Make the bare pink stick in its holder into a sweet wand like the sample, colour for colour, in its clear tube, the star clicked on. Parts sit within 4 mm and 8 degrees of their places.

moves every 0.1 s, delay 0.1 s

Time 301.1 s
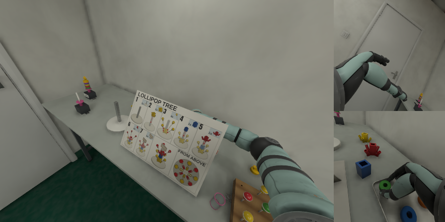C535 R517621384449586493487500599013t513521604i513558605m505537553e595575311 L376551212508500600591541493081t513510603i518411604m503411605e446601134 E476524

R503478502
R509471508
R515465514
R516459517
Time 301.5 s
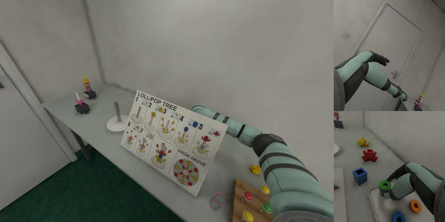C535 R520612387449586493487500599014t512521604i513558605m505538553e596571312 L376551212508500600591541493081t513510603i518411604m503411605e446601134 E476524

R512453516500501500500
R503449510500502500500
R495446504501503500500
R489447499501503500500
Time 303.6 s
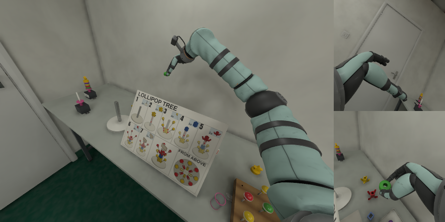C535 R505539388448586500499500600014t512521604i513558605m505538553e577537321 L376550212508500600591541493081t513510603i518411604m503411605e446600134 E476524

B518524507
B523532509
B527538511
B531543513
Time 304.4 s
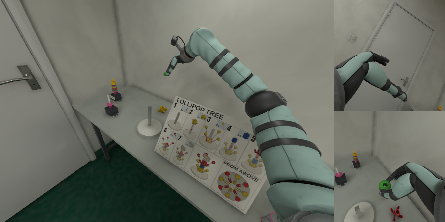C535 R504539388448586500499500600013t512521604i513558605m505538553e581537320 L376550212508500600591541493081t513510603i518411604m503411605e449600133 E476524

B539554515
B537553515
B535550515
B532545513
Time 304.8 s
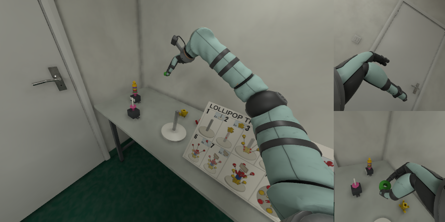C535 R505539388449586500499500600013t512521604i513558605m505538553e582537319 L376551211508500600591541493081t513510603i518411604m503411605e449600133 E476524

B529539511
R504499500 B524533510
B519527508
B514519506
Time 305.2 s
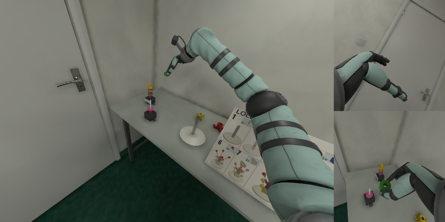C535 R505539388449586500499500600013t512521604i513558605m505538553e581537320 L377551211508500600591540493081t513510603i518411604m503411605e449600133 E476524

B508510503
hold
hold
hold
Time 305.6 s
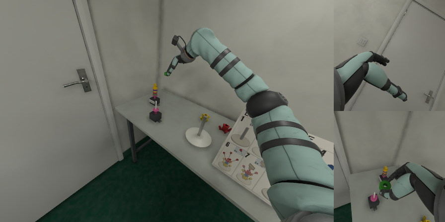C535 R505539388449586500499500600013t512521604i513558605m505538553e578537320 L377550211508500600591541493081t513510603i518411604m503411605e447600133 E476524

hold
hold
hold
hold
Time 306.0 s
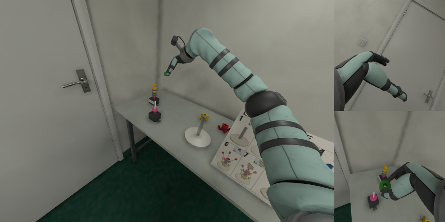C535 R505539388449586500499500600013t512521604i513558605m505538553e577537321 L376551212508500600591541493081t513510603i518411604m503411605e446600133 E476524

hold
hold
hold
R499507501500502500500
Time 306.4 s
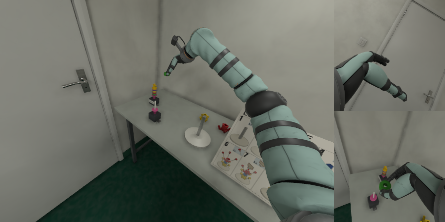C535 R505539388448586500499500600013t512521604i513558605m505538553e577537321 L376550212508500600591541493081t513510603i518411604m503411605e446600134 E476524

R498517504500504500500
R497527506500506500500
R495535508500508500500
R495540510500509500500
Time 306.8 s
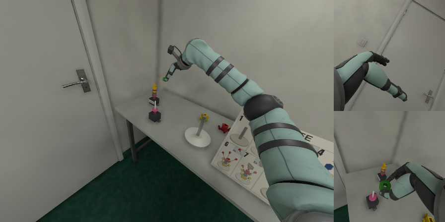C535 R503548391449586504506500600013t512521604i513558605m505538553e577540321 L376550212508500600591541493081t513510603i518411604m503411605e446600134 E476524

R495542510500510500500
R495542510501510500500
R494542510501510500500
R494540510500510500500
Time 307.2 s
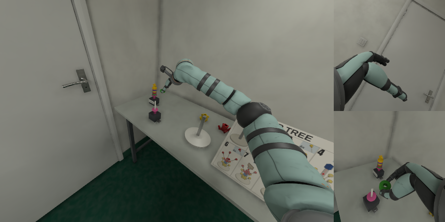C535 R501568396450586511521499598013t512521604i513558605m505538553e576548323 L376550212508500600591541493081t513510603i518411604m503411605e446600133 E476524

R496536509500509500500
R497527506500506500500
R498517504501504501500
R500508501501503500500
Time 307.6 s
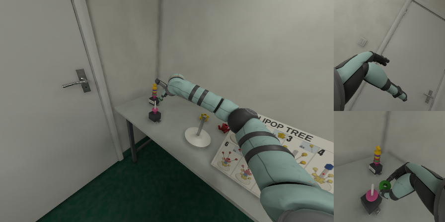C535 R499582400451586517532500595013t512521604i513558605m505538553e571555323 L376550212508500600591541493081t513510603i518411604m503411605e446600133 E476524

R500502499
R500498499500500500500
hold
R500498500
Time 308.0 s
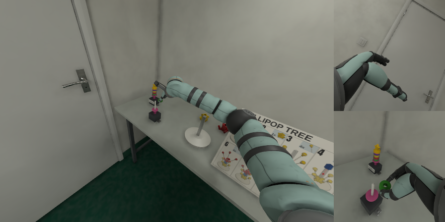C535 R498584400452586518534499594013t512521604i513558605m505538553e570556324 L376550212508500600591541493081t513510603i518411604m503411605e446600133 E476524

R492498502
R484498505
R482499506
R485501505
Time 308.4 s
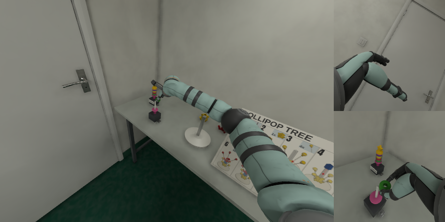C535 R494584402452586518533499594013t512521604i513558605m505538553e566557324 L376550212508500600591541493081t513510603i518411604m503411605e446600133 E476524

R492504502
R498506500
R501509499
R502513499
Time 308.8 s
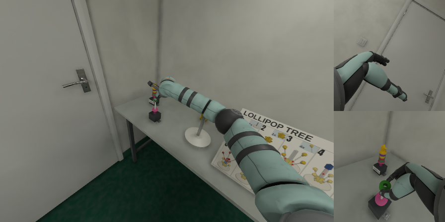C535 R490587403452586518533499594013t512521604i513558605m505538553e561558325 L376550212508500600591541493081t513510603i518411604m503411605e446600133 E476524

R501518499
R500521499e499507499
R501521499
R502518499
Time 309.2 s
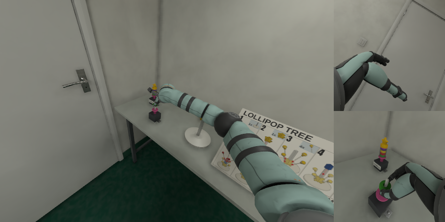C535 R490596403452586518533499594013t512521604i513558605m505538553e561561324 L376551212508500600591541493081t513510603i518411604m503411605e446600133 E476524

R501514499
R501508500
R501503499
hold
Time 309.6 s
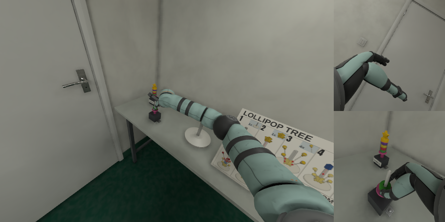C535 R491602403452586518534499594013t512521604i513558605m505538553e561564324 L376551212508500600591541493081t513510603i518411604m503411605e446601133 E476524

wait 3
Rt500509498i501492498
Rt500503500i500497500
Rt500499500i500501500
Rt500499500i500501500
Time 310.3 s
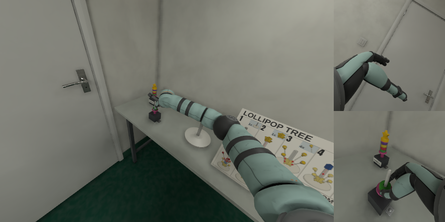C535 R491602403452586518534499594015t512521605i512559605m505538553e561564324 L376551212508500600591541493081t513510603i518411604m503411605e446601134 E476524

Rt500498500i500502500
Rt500498500i500502500
Rt500494500i500505500m500500501
Rt500493500i500506500m500499505
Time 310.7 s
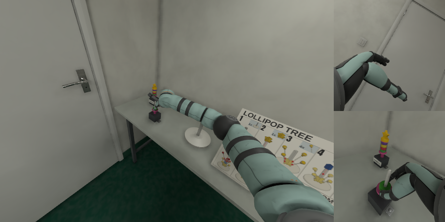C535 R491602403452586518533499594018t512519605i512561605m505538553e561564324 L376551212508500600591541493081t513510603i518411604m503411605e446601134 E476524

Ri500505500m500499506
Rm500499506
Rm500500504
Rt501499500i500501500m500500503
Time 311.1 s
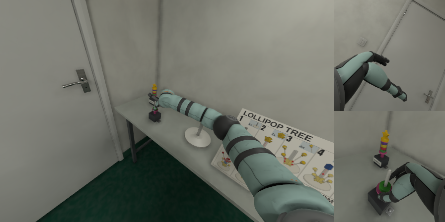C535 R491602403452586518533499594026t512512605i512566605m505536560e561564324 L376551212508500600591541493081t513510603i518411604m503411605e446601134 E476524

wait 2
R502497499
R509492496
R516486493
R521478492500499500500
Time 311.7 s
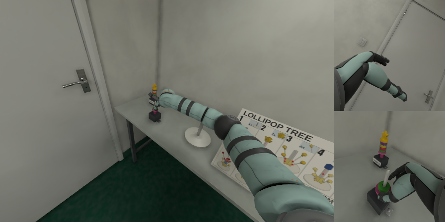C535 R492600402452586518534499594027t513512605i512567605m505536562e563564324 L376551212508500600591541493081t513510603i518411604m503411605e446601133 E476524

R522470493500498500500
R521461495500496501500
R520454498500494501500
R522452499500494501500
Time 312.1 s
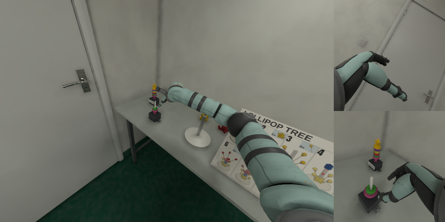C535 R501588400451585517531499595027t513512605i512567605m505536562e573558323 L376551212508500600591541493081t513510603i518411604m503411605e446601134 E476524

R526453498500494501500
R529455498500494501500
R530455499500494501500
R530455499500494501500
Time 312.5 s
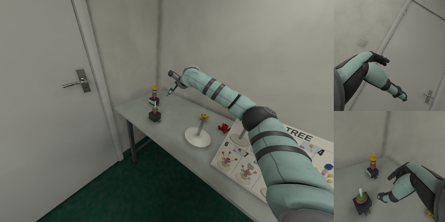C535 R512568400448585512522499598027t513512605i512567605m505536562e582550321 L376551212508500600591541493081t513510603i518411604m503411605e446601134 E476524

R530455498500494501500
R530456498500494501500
R530456498500494501500
R529457498500495501500
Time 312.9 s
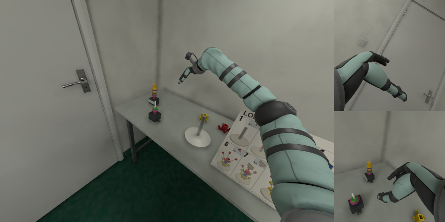C535 R525549400446584507512499599027t513512605i512567605m505536562e587542318 L376551212508500600591541493081t513510603i518411604m503411605e446601134 E476524

R526460498500495501500
R520469498500496500500
R514479499500497500500
R507489499
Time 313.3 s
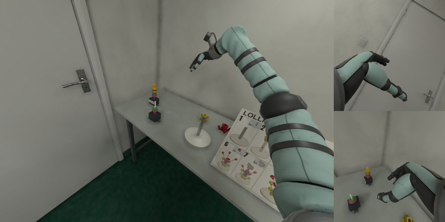C535 R536532399444583503505500600027t513512605i512567605m505536562e586535317 L376551212508500600591541493081t513510603i518411604m503411605e446601134 E476524

hold
hold
hold
B498498499
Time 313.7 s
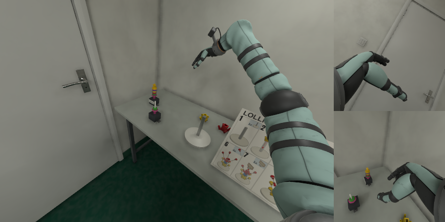C535 R538530399444583502503500600027t513512605i512567605m505536562e585534317 L376551212508500600591541493081t513510603i518411604m503411605e446600133 E476524

B494493495
R502498498 B487485489
B479476483
B472469478
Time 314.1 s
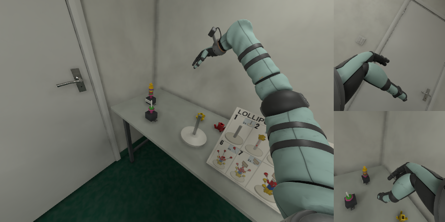C535 R538530399445583502503500600027t513512605i512567605m505536562e586534317 L377551211508500600591540493081t513510603i518411604m503411605e447600133 E476524

B467464474
B462459470
B459455467
B457453465
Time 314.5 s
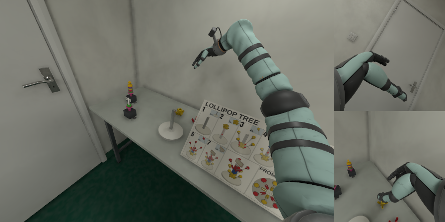C535 R538530399444583502503500600027t513512605i512567605m505536562e581534318 L376551211508500600591541493081t513510603i518411604m503411605e444601133 E476524

B456452465
B456452465
B457454466
B460457468
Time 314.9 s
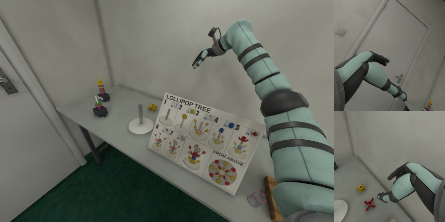C535 R538530399444583502503500600027t513512605i512567605m505536562e580534319 L376550212508500600591541493081t513510603i518411604m503411605e443601133 E476524

B464461472
B470466476
B476473480
B482480485
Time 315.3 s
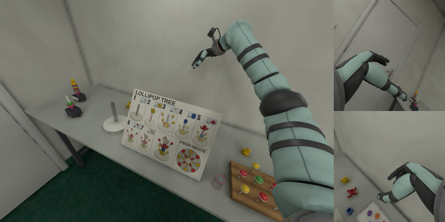C535 R537530399444583502503500600027t513512605i512567605m505536562e581534319 L376550212508500600591541493081t513510603i518411604m503411605e443601134 E476524

B489488491
hold
hold
hold
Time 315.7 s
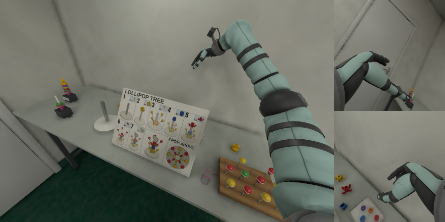C535 R537530399444583502503500600027t513512605i512567605m505536562e584534318 L376550212508500600591541493081t513510603i518411604m503411605e444601134 E476524

hold
hold
hold
hold
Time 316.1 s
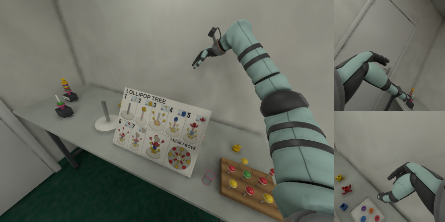C535 R538530399444583502503500600027t513512605i512567605m505536562e585534317 L376550212508500600591541493081t513510603i518411604m503411605e446601133 E476524

hold
hold
hold
R501509499
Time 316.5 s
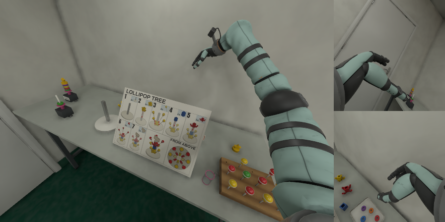C535 R538530399444583502503500600027t513512605i512567605m505536562e586534317 L376551212508500600591541493081t513510603i518411604m503411605e446600133 E476524

R501522500500501500500
R500534501
R500543501500502500500
R501549501500502500500
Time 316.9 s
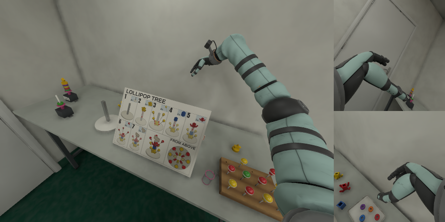C535 R537542400445583503505500600027t513512605i512567605m505536562e589539316 L376551212508500600591541493081t513510603i518411604m503411605e446601134 E476524

R502550500500502500500
R502550499
R503549499500501500500
R504546498
